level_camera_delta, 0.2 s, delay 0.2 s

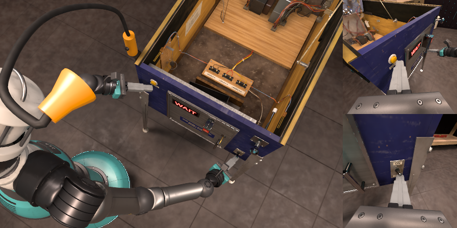R 285 1168 203, 67 47 58, 65 0 -76, 0. L -77 923 423, 88 45 14, 16 0 -99, 0. Camera 1695, 1 94 33, 100 -1 0

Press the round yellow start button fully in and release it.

R500500500500500500501 L507500512500500500500
